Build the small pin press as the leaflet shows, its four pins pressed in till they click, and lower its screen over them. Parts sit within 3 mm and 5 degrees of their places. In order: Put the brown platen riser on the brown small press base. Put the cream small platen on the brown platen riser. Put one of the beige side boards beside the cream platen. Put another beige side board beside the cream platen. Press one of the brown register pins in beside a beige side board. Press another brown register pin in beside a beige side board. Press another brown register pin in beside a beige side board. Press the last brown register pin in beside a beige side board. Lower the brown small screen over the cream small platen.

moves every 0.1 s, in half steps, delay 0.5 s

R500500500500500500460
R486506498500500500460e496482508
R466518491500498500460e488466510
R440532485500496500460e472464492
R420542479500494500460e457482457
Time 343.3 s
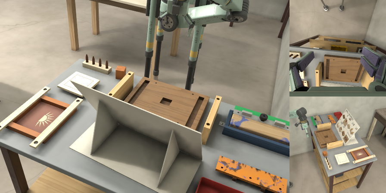C538 R542641550500600500595500470120e615623580

R408550477500494500460e445496435
R402552474500492500463
R398552474498492502500
R400550474498494502500e429504437
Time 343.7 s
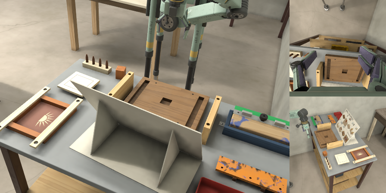C538 R537643549500600500596500471106e614619581

R400552476498494502500e423520431
R400554474500492502500e419540425
R406550477e421536437
R412546479498494502500e423524451
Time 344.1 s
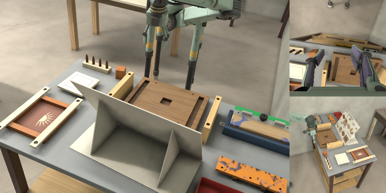C538 R518653544501600501597499475070e603616570

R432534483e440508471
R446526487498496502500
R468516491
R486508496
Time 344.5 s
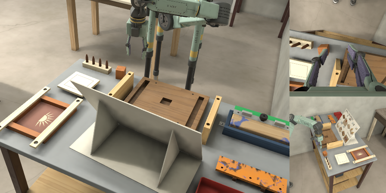C538 R498664539501600501598500480056e587619556

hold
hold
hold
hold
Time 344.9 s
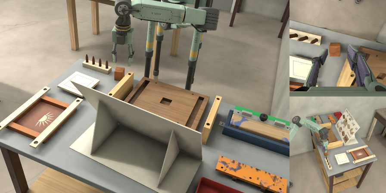C538 R485671536501600500598500482056e574622548

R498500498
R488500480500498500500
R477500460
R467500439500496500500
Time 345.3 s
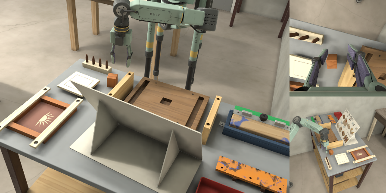C538 R484671535500600500598500483056e573623548

R465500435
R469500441500498500500
R477500458498498500500
R486500478
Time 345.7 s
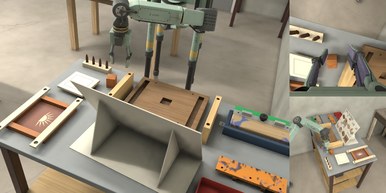C538 R482671533500600500599500483056e572623547

R496498492
hold
hold
R500516500
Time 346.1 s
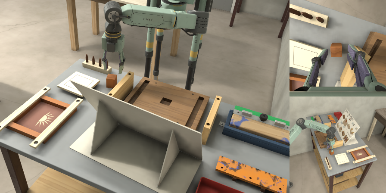C538 R476671520500600501599500485056e563625544

R500532498500498500500
R500546498
R500548500
R500542500
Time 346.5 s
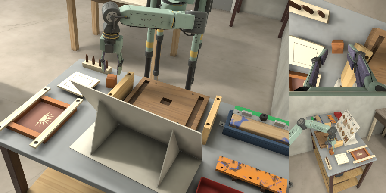C538 R475671519500600500599500486056e560625544

R500532500
R500518500
hold
hold
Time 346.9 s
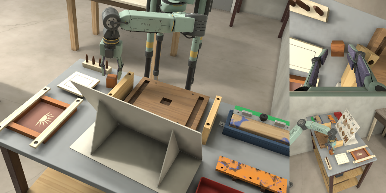C538 R475678518500600500599500486056e561627543

R500498500500500500460
R500498500500500500460
R500500500500500500460
R500500500500500500460
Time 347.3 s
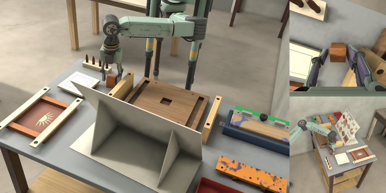C538 R475684518500600500599500486056e562631542

R500500500500500500460
R500500500500500500490
R500500500500500500490
R500500500500500500490
hold
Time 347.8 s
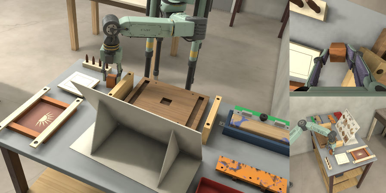C538 R475684518500600500599500487045e562631542

hold
R500474500
R500446500
R500412500
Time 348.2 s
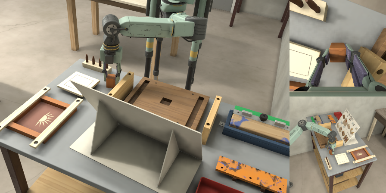C538 R475684518500600500599500487039e562631542

R508400496
R532404483500504500500
R561428467500510500500
R585456453502512500500
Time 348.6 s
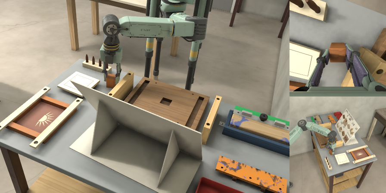C538 R475682518500600500599500487039e562630542

R597482446502514500500
R603500444500514498500e562510513
R603510444500514498500e560512515
R603520444500514498500
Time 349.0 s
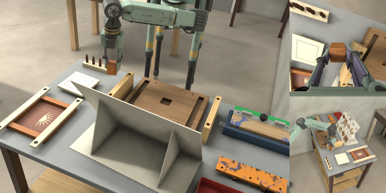C538 R477664517500600500599500486039e561622545

R601532444500514500500
R599540444498514500500
R595542446498512500500
R587540453500512498500
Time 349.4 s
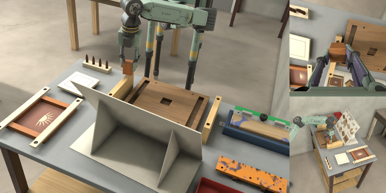C538 R496658507499600500597501476039e572623548

R573538461500510498500
R550538473498508498500
R526538484
R510524494
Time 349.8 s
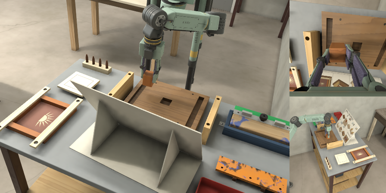C538 R517664495499600500594501467039e584628550

R502508498500500500500
hold
hold
hold
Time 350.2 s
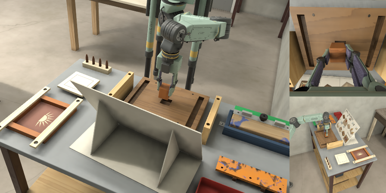C538 R532672487500600500592500460039e591634552

R498504502
R498508502
R498510502
R500510500
R500512500
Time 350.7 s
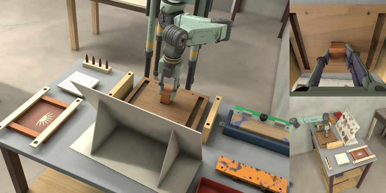C538 R533675486500600500591500459039e592635552

R500512500
R500512500
R500512500
R500512500
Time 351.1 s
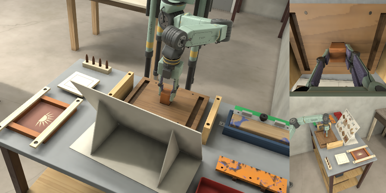C538 R533677486500600500591500459039e592636552

R500512500
hold
hold
R500502500500500500515
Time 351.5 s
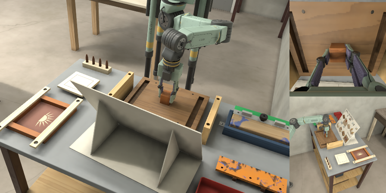C538 R533679486500600500591500459039e592637552

hold
hold
R500500500
hold
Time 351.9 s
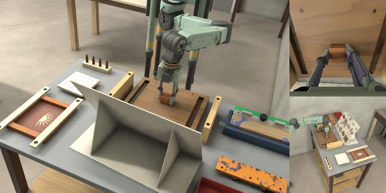C538 R533681486500600500591500459039e593638552

hold
R500496500
R500478500
R498458500
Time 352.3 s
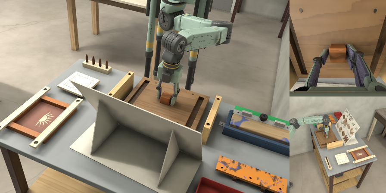C538 R533681486500600500591500459054e593638552

R498452502
R500456502
R500474500
hold
hold
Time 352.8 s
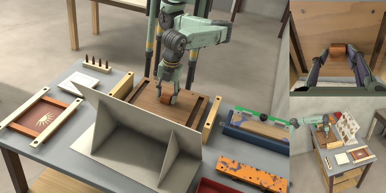C538 R533678486500600500591500459054e593637552

hold
hold
B498497503
B494492507
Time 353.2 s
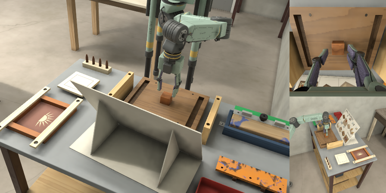C538 R533671487500600500591500459054e591633552

B489485512
B485479517
B481474522
B478469527
B475465530
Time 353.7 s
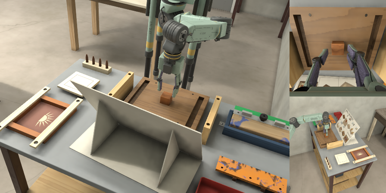C538 R533671487500600500591500460054e591633552

B473461533
R500500500 B470458535
B469455537
B469455538
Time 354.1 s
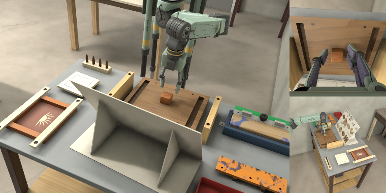C538 R537671494500600500593500465054e591633561

B468454539
B469455538
B470457536
B472460534
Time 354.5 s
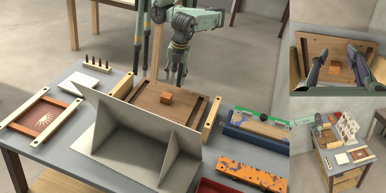C538 R542671509500600500596500474054e590633579

B473462532
B476466529
B479471525
B483476520
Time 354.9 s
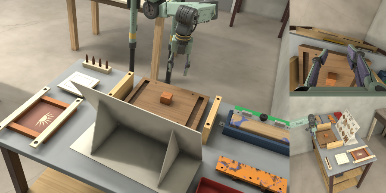C538 R547671525500600500599500484054e587633601

B487482515
B491488510
B495494506
hold
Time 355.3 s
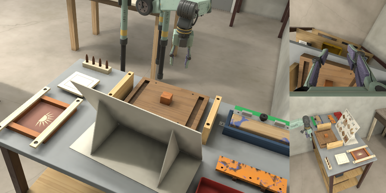C538 R549671539500600500600500493054e582633619

hold
R478500496494490504470
R450500493486480508500
R420498489478468512500
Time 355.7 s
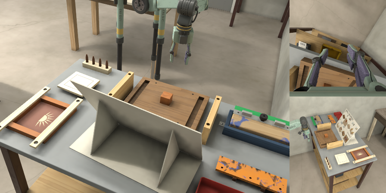C538 R550671545500600500600500497054e579633627

R402498484472460514500
R388498484468454515500
R384498484466452517500
R386498482466452517500
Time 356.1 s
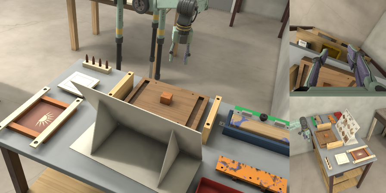C538 R548671545499600497600502502052e579633628

R386498482466452517500
R384498482466452517500
R384496484464452517500
R386496484466452517500e447476453
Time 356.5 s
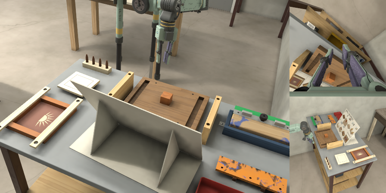C538 R527671542494597476595513529024e580634629

R386496484466452517500e433498433
R386498482466452517500e417512421
R386498482464452517500e401508420
R388502484464452517500e379500424
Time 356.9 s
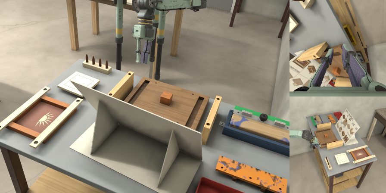C538 R504670538496587452578533553024e576630626

R390504484466452515500e365500430
R390510484466452515500e351510436
R390512484466452515500e337506449
R388514486466450517500
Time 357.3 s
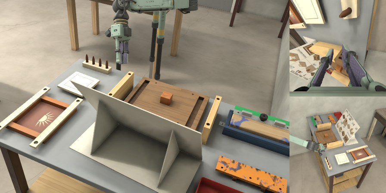C538 R481670535506573432551556565024e563629613

R392512486466452517500
R390516488466452515500e318534495
R392518488468454515500e316522519
R402514488470458514500e325524535
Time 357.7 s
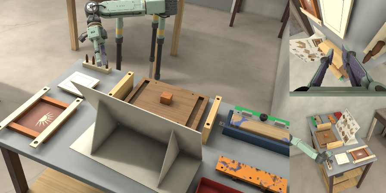C538 R458671531524557422522575562024e536630599

R420514491474466512500e351534542
R448522495482478508500e399532534
R470528498490488506500e444530521
R490520498
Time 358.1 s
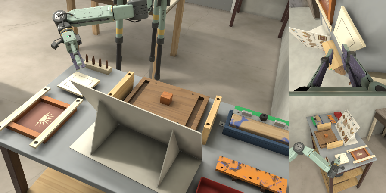C538 R435675528546543422493589545024e500635593

R498510498
hold
R502500498500500500500
hold
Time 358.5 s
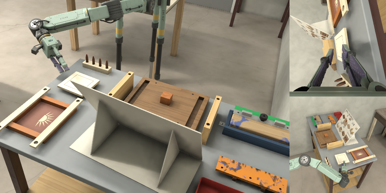C538 R421678527560534428479594527024e469641601

hold
R502520500
R504536496
R508540490
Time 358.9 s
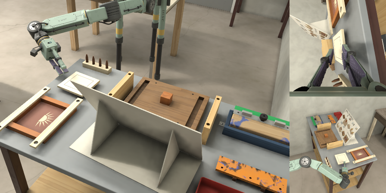C538 R420680527560534428478594526024e467643601

R510528486
R514516482500502500500
R518506478
R520498476
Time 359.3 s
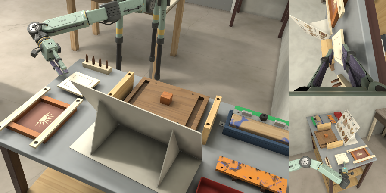C538 R420683527560534428478594526024e467644601

R518498478
R510500486
hold
hold
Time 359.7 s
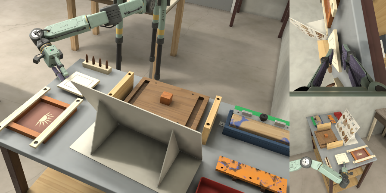C538 R422688523560534428478594526024e468647600

R502498500500500500476
hold
R500498500
hold
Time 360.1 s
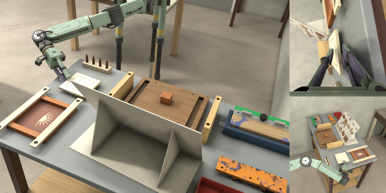C538 R425688520560534427478594526024e470647599

hold
hold
hold
hold
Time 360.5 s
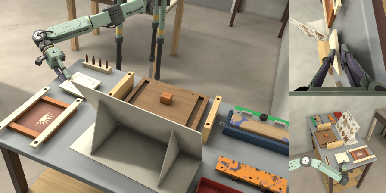C538 R426688520560534427478594526013e470646599

R500500500
R500498500
R500494500
R500490500
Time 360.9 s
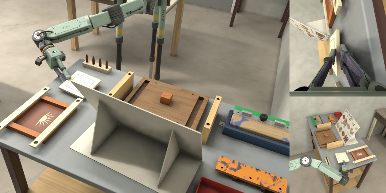C538 R426687520560534427478594526011e470646599

R500488502
hold
R500498500
hold
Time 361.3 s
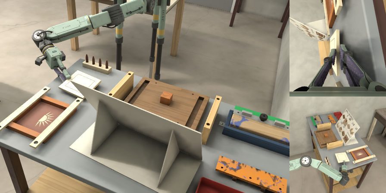C538 R426687520560533427479594526011e470646599

hold
R502478500
R508452498502502498500
R532432495500510492500
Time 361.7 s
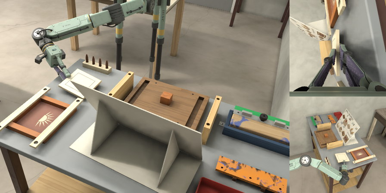C538 R426685520560534427479594526010e471645599

R558426489498518486500
R582428485496524480500
R590430483498526478500
R596434486502528480500
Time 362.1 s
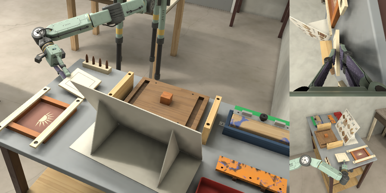C538 R426683520560534427479594526010e471645599

R594436486508526482500e636448508
R592438485516526490500e648480506
R590438483524528498500e658508509
R590442483528532506500e660528517
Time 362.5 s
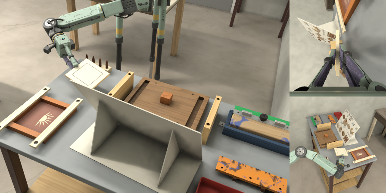C538 R438668518552527419492596527009e486631597

R596446484530534512500e658550523
R602462482526536522500e651556536
R608476480520536528500e647558552
R610498482510536530500
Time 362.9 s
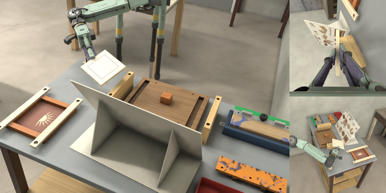C538 R457655515537530412507593535009e514620598

R608516482500534530500
R604534482494534528500
R602544482490532524500
R598548484488532520500
